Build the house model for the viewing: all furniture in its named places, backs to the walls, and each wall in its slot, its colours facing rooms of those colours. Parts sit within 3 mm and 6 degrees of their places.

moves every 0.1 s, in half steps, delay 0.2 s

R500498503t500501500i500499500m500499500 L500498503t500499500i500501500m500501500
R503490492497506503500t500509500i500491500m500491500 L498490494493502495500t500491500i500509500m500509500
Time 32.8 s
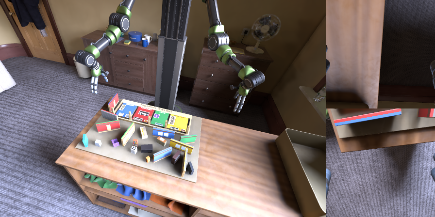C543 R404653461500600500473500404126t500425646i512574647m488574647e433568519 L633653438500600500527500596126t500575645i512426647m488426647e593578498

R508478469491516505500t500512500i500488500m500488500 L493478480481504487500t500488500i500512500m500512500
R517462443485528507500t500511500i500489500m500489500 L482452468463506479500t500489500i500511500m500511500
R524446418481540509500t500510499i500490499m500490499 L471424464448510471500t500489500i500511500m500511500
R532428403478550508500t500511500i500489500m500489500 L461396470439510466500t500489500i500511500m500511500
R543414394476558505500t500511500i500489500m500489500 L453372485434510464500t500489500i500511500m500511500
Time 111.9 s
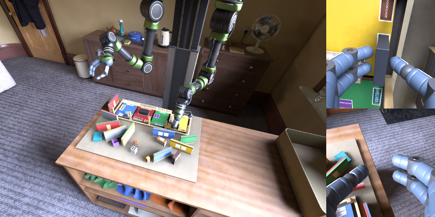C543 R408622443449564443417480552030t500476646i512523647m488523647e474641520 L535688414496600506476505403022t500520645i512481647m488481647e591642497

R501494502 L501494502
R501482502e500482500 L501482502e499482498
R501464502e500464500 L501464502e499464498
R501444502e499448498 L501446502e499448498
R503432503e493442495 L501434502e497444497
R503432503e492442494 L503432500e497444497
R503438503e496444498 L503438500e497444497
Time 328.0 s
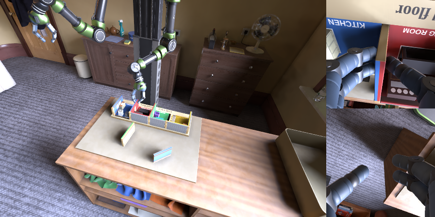C543 R330592485500600500595500531029t500476646i512523646m488523647e384596540 L465682460483592466596508473007t500513645i512488646m488488646e516604543

Lt500502500i500498500m500498500
Lt500502500i500497500m500497500
Lt500503500i500496500m500496500
Lt500503500i500496500m500496500
Lt500503500
Lm500498500
L501486502
L501462502
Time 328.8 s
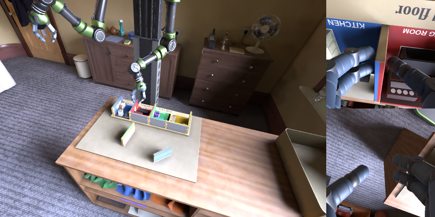C543 R330592485500600500595500531029t500476646i512523646m488523647e384596540 L465682460483592466596508473016t500517645i512484646m488484647e516604543

L501434489500502500500t500503500i500497500m500497500
L501408465503504500500
L499402429506504498500m500498500
L498412391510506496500
L497430362513506494500
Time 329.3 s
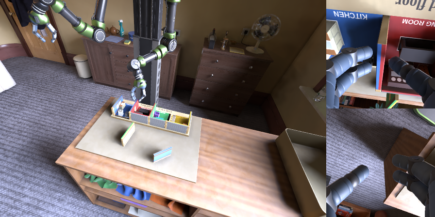C543 R330592485500600500595500531029t500476646i512523646m488523647e384596540 L465674459482592466596508472022t500520645i512481646m488481647e517604544

L498446345513508494500
L498454340513508494500
L498460340513510494500
L499462344513508494500
L500466351513508494500
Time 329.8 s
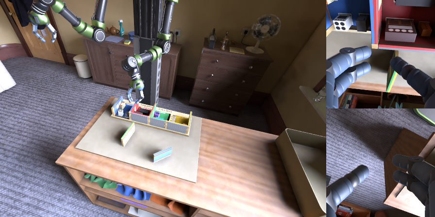C543 R329592485500600500595500531029t500476646i512523646m488523647e384596540 L464660433484595475595508469024t500521645i512480646m488480647e503603525

L499474371510506494500
L500486397509506495500
L501496431
hold
hold
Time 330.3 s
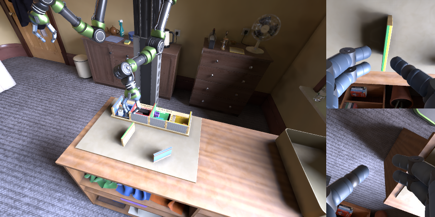C543 R330592485500600500595500531029t500476646i512523646m488523647e384596540 L463655404487598485593507464024t500521645i512480646m488480647e492591497

hold
hold
L501498502
R501500502
R501508502e499508498 L500508500e498506494
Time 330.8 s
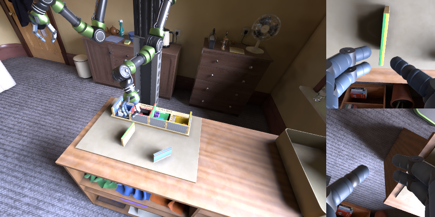C543 R330592485500600500595500531029t500476646i512523646m488523647e384596540 L464655399487598486593507463024t500521645i512480646m488480647e490588492

R501524502e499524498 L501524502e498522494
R503544503e500542500 L501544502e498538494
R503560503e503554503 L503560503e498548494
R501564502e503558503 L501564502e498550494
R501560502e501556502 L501560502e498552494
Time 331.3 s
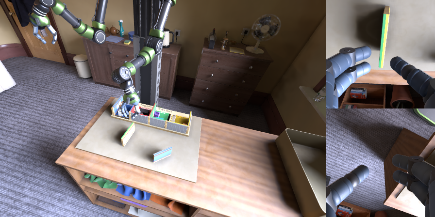C543 R329595485500600500595500531029t500476646i512523646m488523647e384599541 L463658399487598486593507463024t500521645i512480646m488480647e490591492

R501556502e499554498 L501556502e498552494
R503550503e499554496 L501550502e497552497
R503538503e494550490 L503540503e499554498
hold
hold
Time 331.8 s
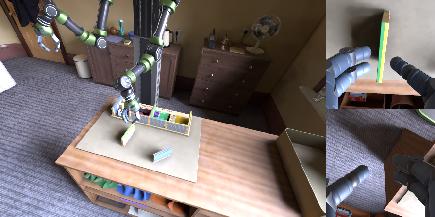C543 R329608485500600500595500531029t500476646i512523646m488523647e384611541 L463671399487598486593507463024t500521645i512480646m488480647e490602492

R501500502
hold
hold
hold
L501522502502500499500
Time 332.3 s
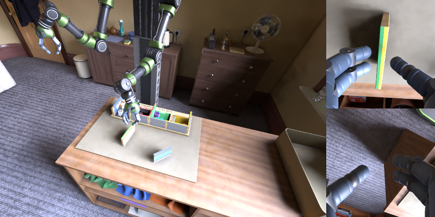C543 R329611485500600500595500531029t500476646i512523646m488523647e384615540 L463674399487598486593507463024t500521645i512480646m488480647e490607492

L500542500
L501556502
L501554502
L503538503
hold
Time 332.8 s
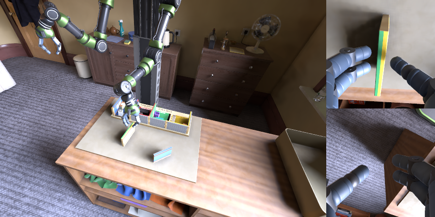C543 R329611485500600500595500531029t500476646i512523646m488523647e384615540 L463679399488598486593506464024t500521645i512480646m488480647e490606490

L501506502499498498500
Lt500497500i500504500m500504500
Lt500496500m500505500
Li500504500m500505500
Lt500496500i500504500m500505500
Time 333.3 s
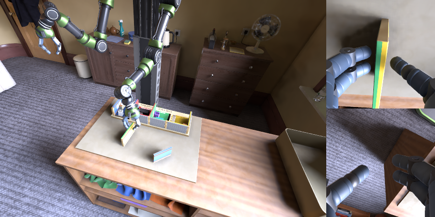C543 R329611485500600500595500531029t500476646i512523646m488523647e384615541 L463684399489598486593506464023t500521645i512480646m488481647e489605489

L503498503t500496500i500504500m500505500
Li500504500m500505500
Lt500496500i500505500m500506499
Lt500501500i500505500m500501499
Li500505500
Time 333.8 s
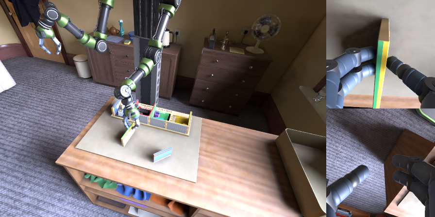C543 R329611485500600500595500531029t500476646i512523646m488523647e384615540 L463684399489598486593505464011t500515645i512486646m488488647e489605489

Lt500496499i500502499m500504499
Lt500491497i500503498m500507498
Lt500487495i500505497m500509497
L501496502i500507497
L501488502t500490496
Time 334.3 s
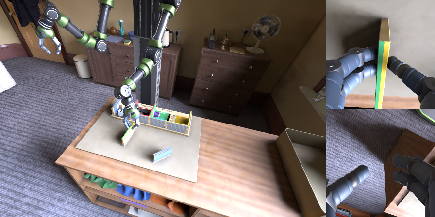C543 R329611485500600500595500531029t500476646i512523646m488523647e384615540 L463684399489598486593505464009t500515645i512489647m488490647e489605489

L501476502m500509496
L501466502
L501460502
L501468502
L503480503
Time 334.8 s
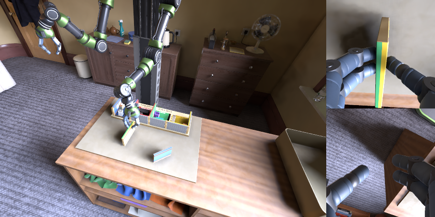C543 R329611485500600500595500531029t500476646i512523646m488523647e384615540 L463681399489598486593505464007t500513645i512489646m488490646e489605490

hold
hold
L501498502
hold
L501484502
L501458502
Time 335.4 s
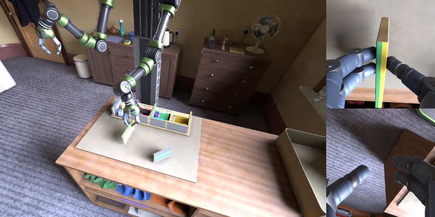C543 R329611485500600500595500531029t500476646i512523646m488523647e384615540 L463677399489598486593505464007t500513645i512489646m488490646e490606491

L508424506
L522392516
L550384533498498501500
L584394557
L614420579498496501500
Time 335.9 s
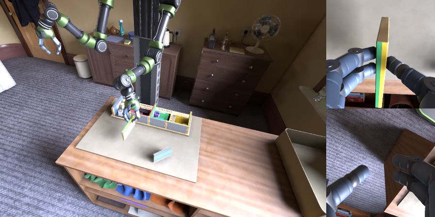C543 R329611485500600500595500531029t500476646i512523646m488523647e384615541 L465665400489598486593505464007t500513645i512489646m488490646e491607493

L633442591
L641456598498496501500
L645464599498494501500
L645466599
L645468599500494500500
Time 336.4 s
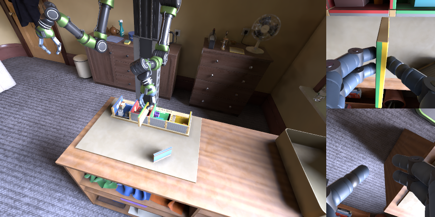C543 R330611485500600500595500531029t500476646i512523646m488523647e384615541 L485651414488598484594506466007t500513645i512489646m488490646e502617508

L644474598500494500500
L644488598
L626526587500496500500
L592578563
L554622538500498500500
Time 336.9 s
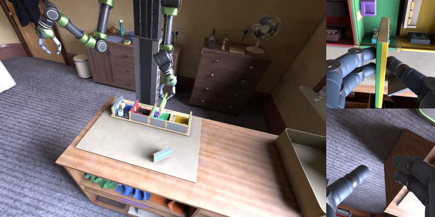C543 R330611485500600500595500531029t500476646i512523646m488523647e384615540 L517646435488598483595507470007t500513645i512489646m488490646e511622528

L524644519
L509636508
L502614506
L501578504
L501544504t500491497m500510496
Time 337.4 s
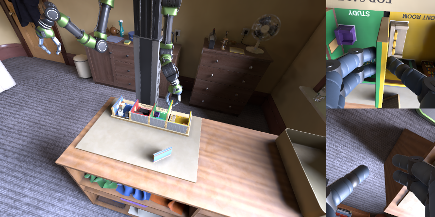C543 R330611485500600500595500531029t500476646i512523646m488523647e384615540 L526669441488598483595507471007t500513645i512489646m488490646e512623541

hold
hold
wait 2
L499504498499500498500
L498508494497500497500
L498512494
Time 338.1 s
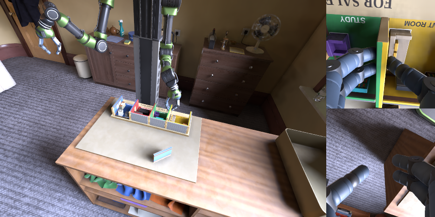C543 R330611485500600500595500531029t500476646i512523646m488523647e384615540 L526677441488598483595507471007t500514645i512489646m488490646e512623542

R501498502 L499512496497498497500
L502510499
L500510500
L501512502
L501514502
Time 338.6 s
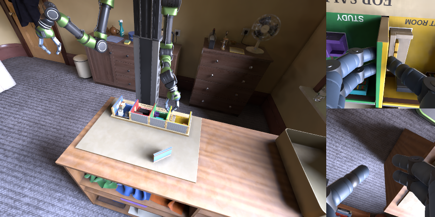C543 R330611485500600500595500531029t500476646i512523646m488523647e384615540 L525680440490598482596505471007t500514645i512489646m488490646e512623542

L501512502
hold
hold
hold
Lt500496499i500504499m500505498
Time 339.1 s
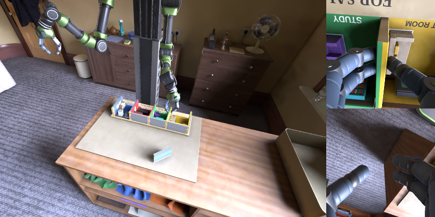C543 R330611485500600500595500531029t500476646i512523646m488523647e384615540 L526682440490598482596504472007t500514645i512489646m488490646e512623542

Lt500499500i500501500m500501500
Lt500502500i500498500m500498500
Lt500503500i500497500m500497500
Lt500504500i500496500m500496500
Li500496500
Lm500495500
Li500498500
Li500498500
hold
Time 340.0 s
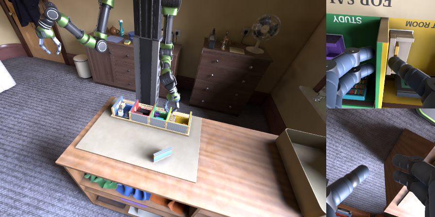C543 R330611485500600500595500531029t500476646i512523646m488523647e384615540 L526682440490598482596504472017t500519646i512484647m488485647e512623542

L501486502
L501466502
L495438494503504500500t500502500i500498500m500498500
L486414481504512499500
L465412454510524496500t500502500
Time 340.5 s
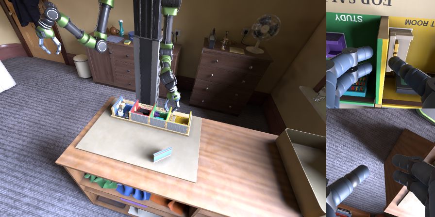C543 R330611485500600500595500531029t500476646i512523646m488523647e384615540 L526679440490598481596504472020t500519646i512482647m488482647e512623542

L443430422516536494500
L424460394522548492500
L413484379525556489500
L408500373527562485500
L407506374524564482500
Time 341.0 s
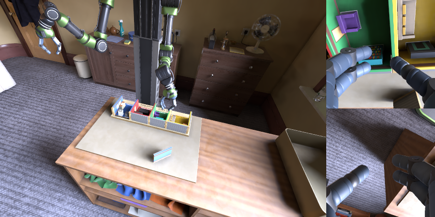C543 R330611485500600500595500531029t500476646i512523646m488523647e384615540 L516666427491599493588505453024t500521646i512480647m488480647e512622528

L408510379521562482500
L410512385518556481500
L422518398515548484500
L436524418509538486500
L457524445505528490500
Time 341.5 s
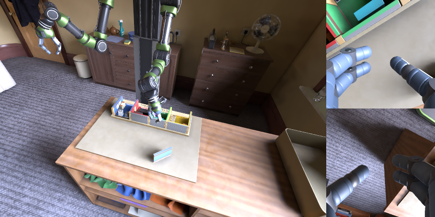C543 R330611485500600500595500531029t500476646i512523646m488523647e384615540 L498668403505599511562506422024t500521646i512480647m488480647e504613498

L478518472
L492508491
hold
hold
hold
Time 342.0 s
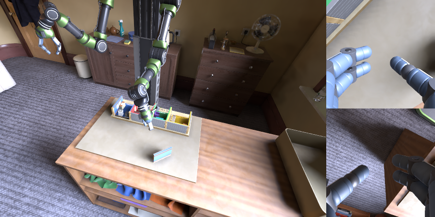C543 R329611485500600500595500531029t500476646i512523646m488523647e384615540 L491672393512598514549506413024t500521646i512480647m488480647e498603484

B500501500
B504507500
B511519500
B519533499
B525544499
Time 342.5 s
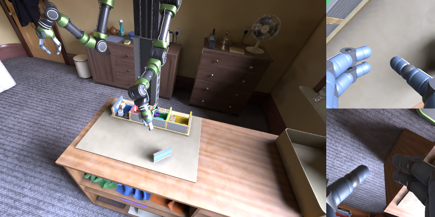C543 R330611485500600499595500531029t500476646i512523646m488523647e384615540 L492672393512598513549506413024t500521646i512480647m488480647e498603483

L512506492 B529551500
B530553500
B529550500
B524542500
B518531500
